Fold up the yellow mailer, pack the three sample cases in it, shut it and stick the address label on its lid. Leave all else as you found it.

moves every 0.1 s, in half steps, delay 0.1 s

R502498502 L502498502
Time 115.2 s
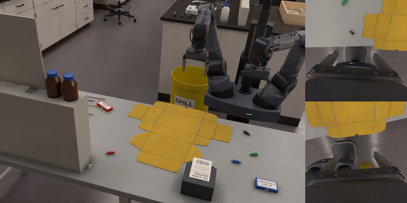C532 R563672603500600500407500537110e582610679 L626669553500600500407500537110e693611594

R502494502 L502494502
R502480502e500482500 L502482502e500482500
R502464500e500464498 L502464502e500464500
R502450500e500452498 L502450502e500454500
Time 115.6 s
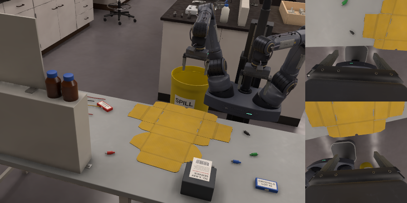C532 R563668603500600500407500537110e583606679 L626665553500600500407500537110e693608594

R502446502e500456500 L502446500e498456500
R502446502e498456500 L502448500e498456500
R502454502e498456500 L502454502e500456500
R502454500e500454498 L502454502e500456498
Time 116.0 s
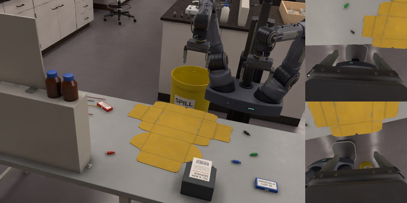C532 R564657603500600500407500537110e582597679 L626655553500600500407500538110e692598594

R502458502e500456498 L502456502e500456498
R502464502e500456500 L502464500e500456498
R502478502e500466500 L502478500e500466500
hold
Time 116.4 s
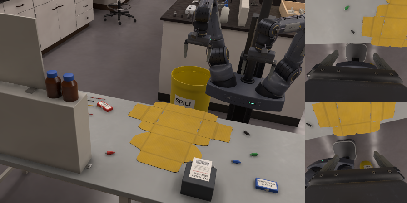C532 R564651603500600500407500537110e582588679 L626648553500600500407500537110e693590594

hold
hold
hold
hold
B500497500
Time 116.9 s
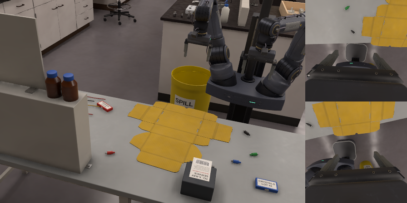C532 R563651603500600500407500537110e582588679 L626648553500600500407500537110e693590594

B501488501
B503475501
B505463502
B506453502
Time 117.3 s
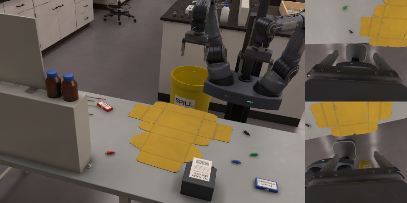C532 R558650605500600500407500537110e578588680 L620648554500600500407500537110e688590596

L498500504 B507444503
B508439502
R502498502 B508434503
B508432503
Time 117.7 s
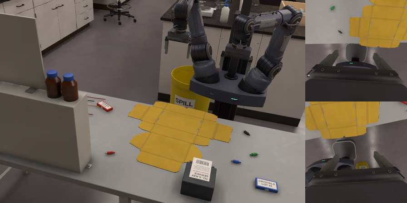C532 R531650611500600500407500536110e549588687 L594648561500600500407500536110e660590603

B508434503
B508435503
B507443502
L504498500 B506451502
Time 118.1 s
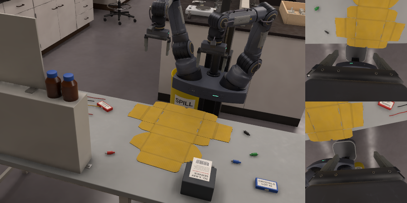C532 R508651616500600500407500535110e529588692 L571648567500600500407500536110e641590609

B505461502
B504472502
B502485500
hold
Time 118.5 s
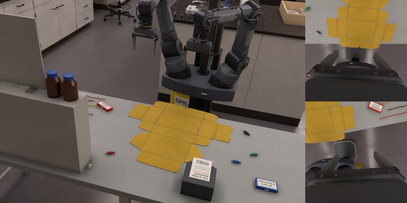C532 R494651619501600500406500535110e511588695 L557648570500600500406500535110e623590613

hold
hold
hold
hold
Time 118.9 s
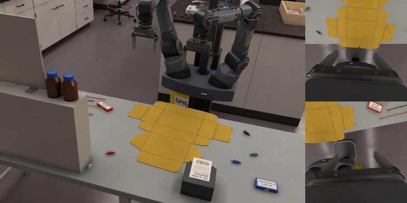C532 R494650619500600500406500535110e511588696 L558648570500600500406500535110e623590613

hold
hold
R510514482498500500460 L514516492498500500460
R518534460 L526536482
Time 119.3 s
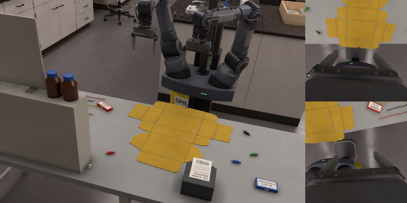C532 R494651618500600500406500535110e511588695 L558649570500600500407500536110e624590613

R529554434496500502500 L540558470496500502500
R537564420 L548570464496500504500
R541570414494500502500 L554576462494500504500
R539572412494500504500 L552576462494500502500
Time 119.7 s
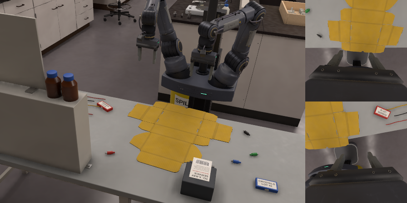C532 R501664602499600498406500535070e506589680 L567663562499600497407500535070e629590612

R539572414492500504500 L552576464494498502500
R539570412 L554578462494498502500
R535564420494498502500 L548570466
R529554432494498502500 L540560470496500502500
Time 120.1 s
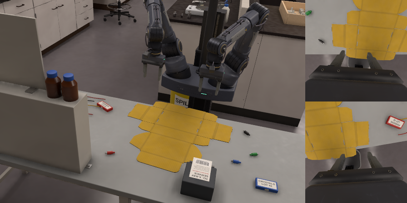C532 R508679585497600494406499535070e503592661 L577679555497600494406500535070e632591609

R520538452 L528540480
R512520474 L518522490
L508508498498500500500
R502502500498500500500
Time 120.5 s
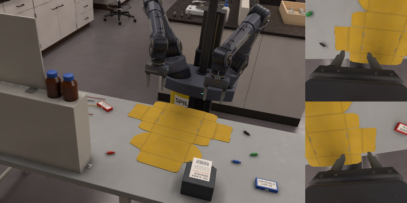C532 R511685578497600492406500534070e503595654 L581685551497600492406500535070e632592607

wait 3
L500498502
hold
R500496502 L500496504
hold
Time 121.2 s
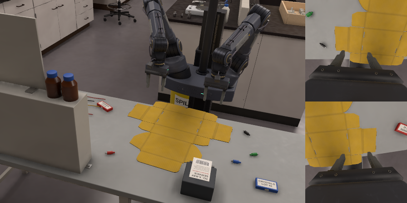C532 R511685578497600492406500534070e503595654 L581685552497600492406500535070e632592608

hold
hold
R494516484502500498520 L494516482502500500520
R486534462 L486534460504500500500
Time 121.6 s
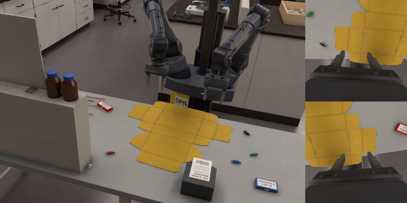C532 R511685578497600492406500534070e503595652 L581685552497600492406500535070e631592606

R477556436504500496500 L479556436506500500500
R473566422506500494500 L473566422508500500500
R471572416506500494500 L471572414508500502500
R471576416504500494500 L471576414508500502500
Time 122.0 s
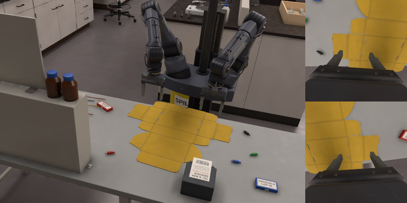C532 R507694566500600495406502534090e501603640 L577694540497600496406498535090e624599596

R473582422504500496500 L473582422506500502500
R477586436502500496500 L477586438504500500500
R486580462 L484578462
R496564488 L492562488
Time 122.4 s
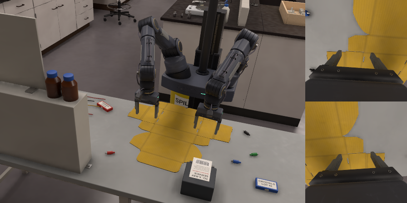C532 R501714549504600499406504535090e498623620 L571714523497600502406496535090e613620578

R504540500 L496540502
R508524500 L496526506
R522510492 L480510510
R536502488 L466502514
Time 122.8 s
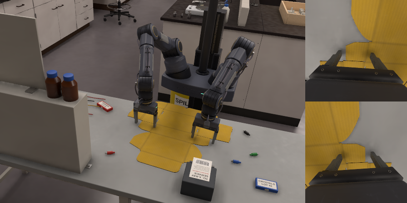C532 R501722548504600498406504535090e498626618 L570722522496600502406496534090e612622576

R532496490500500500500 L472496512
R516492496 L486492506
R514484498502500504500 L488484508498502496500
R514474498504500510500 L488474508496502490500
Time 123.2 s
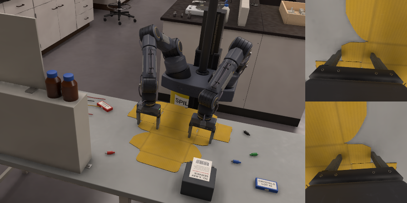C532 R504722546502600499406502535091e502626616 L567722523498600501406498534092e608622577

R520464496506500516500 L484464510494500484500
R520460496506500516500 L482462510492500484500
R500474502500498504500 L502474502498500498500
R476494512494498486500 L526494492506500514500
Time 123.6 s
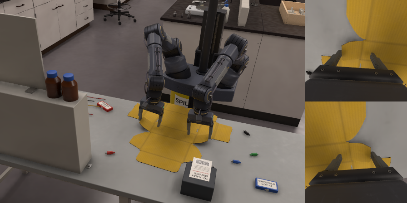C532 R506715546490599504407489535090e508623615 L565715524510599496407511535091e603620581

R464522516492500478500e436514523 L538522486508500522500
R476540512492502478500 L524540492508500522500
R504536500 L496536504
R530512490498500494500 L472512514
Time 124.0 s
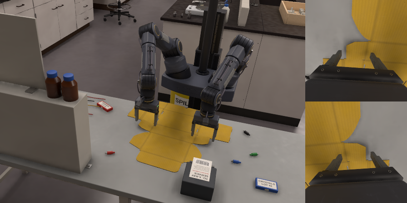C532 R501720548503600499407504535090e498626618 L570720522496600501406496534090e612622577

R536480490 L468480516500500502500
R524456494498500498500 L478456512
R530442490496500494500 L472444514502500506500
R540442486496500490500 L460442516504502510500
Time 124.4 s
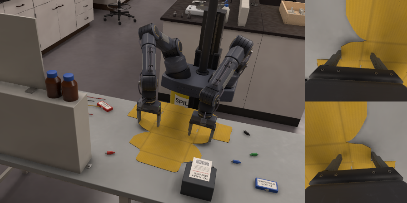C532 R506716546505600498407505535091e500623619 L565716524496600501406496534091e610619579

R550450482494498486500 L452450520506502516500
R552462482494498482460 L450460520506500520460
R540482488490500474460 L462480518510500526460
R528502492488500468460 L474504512512500532460
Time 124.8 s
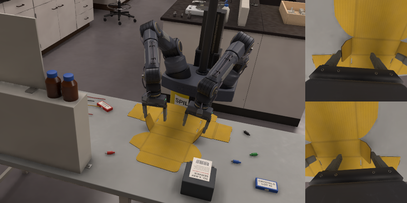C532 R515707542515599495407516534090e500622620 L556707527485599505407484534090e612618580

R530520490486500462500 L470520512514500536500
R542528486486500464460 L460528516514500536460
R542536488488500472468 L460536518510500528471
R532540490492500482500 L470542514506500520500
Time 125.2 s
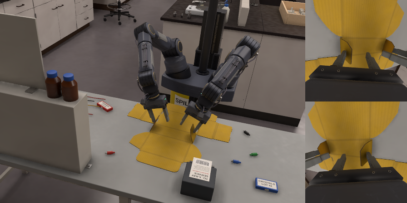C532 R522711540538591486415541532050e492628621 L549711530462591515414459532047e619624574

R520536496496500490500 L482538510
R506518500
R490464506500500502500 L512464498
R474414514502500506540 L530412492498500494540
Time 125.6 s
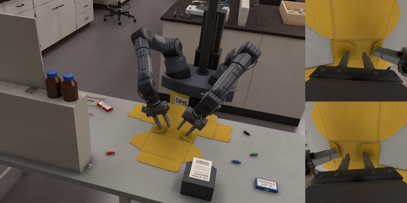C532 R525717539544588484417547531040e491631620 L546717531456588516417453531040e619626573

R450394530508500520540 L558394491492500480540
R438412551512500532540 L580412499488500468540
R451442584514500536540e518424554 L590444533488500464540
R477470614512500532540 L591470571488500466532
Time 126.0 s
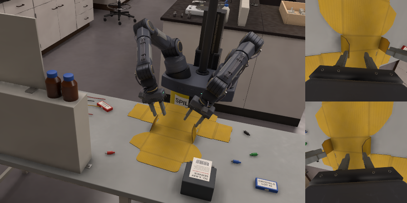C532 R515698546530595488411532533054e494615630 L558698530470595511411468533065e622611583

R499494628512500528529 L585494597490500472500
R507510630510500524500 L579510605492500478500
R513526626508500518500 L573528605494500482500
R515536618506500512500 L565538601496500486500
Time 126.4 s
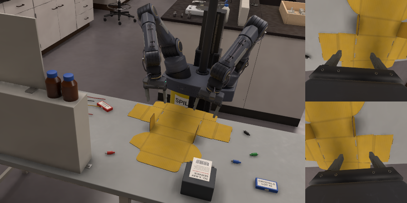C532 R515698572511599495407512535090e498602645 L575698549488599504407487534090e629598597

R515538606504500508500 L557538591496500490500
R515536594504500508500 L549534580498500492500
R511524566 L535522556498500494500
R508512538502500504500 L522512534
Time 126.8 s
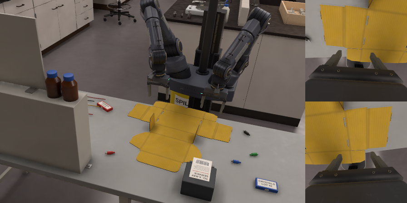C532 R518706592505600498406505535090e500597653 L586705567495600502406494535090e633593605

R502504516 L510504514500500498500
hold
hold
R502530504 L500530504
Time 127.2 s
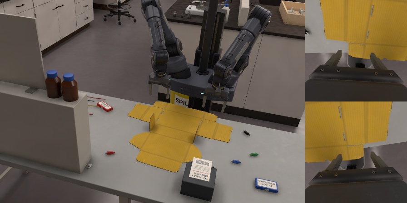C532 R518707595504600498406504535090e501596653 L588707569496600501406496534090e633593605

R502560506 L500560504500502500500
R502570504 L500570504
R502558502 L500558502
R504540502 L500540504
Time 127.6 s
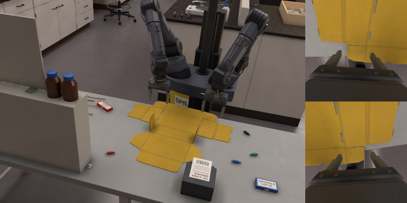C532 R518718596504600499406504535090e500601645 L588718569496600502407496535090e627597598

R508524500 L496526506e486516480
R524510492 L478510510e484510490
R536502488 L466502514
R530498490 L470498512500500500500
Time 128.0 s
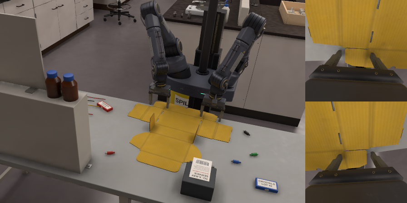C532 R521722595503600499406503535090e502602640 L586722571497600501406496535091e623599596

R514494496 L486494506500500500500
R514486496502500504500e504500498 L488486506498500496500
R514476496504500510500e518494496 L488476506496500490500
R518466494504500516500e532486494 L482466508492500484500
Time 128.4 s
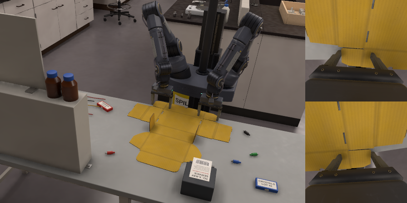C532 R522721594499600501406499535092e504601640 L584721571502600500406502535092e620598599

R520460492504500516500e536486496 L480460508492500484500
R500474500500500502500 L500474500498502500500
R476496510494500486500 L524496490506502516500
R466524514492500478500 L536524488510500522500
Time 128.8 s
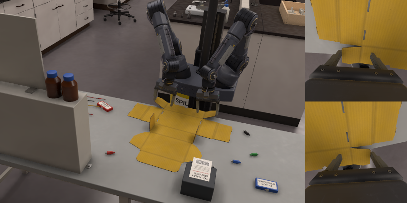C532 R523715594492600503407491535090e506599642 L584715571508600497407509535090e621596602

R476540512492500478500 L526540494508500522500
R504534500494500486500 L496534504504500514500
R530512490 L472512512502500506500
R534480490498498498500 L468480514
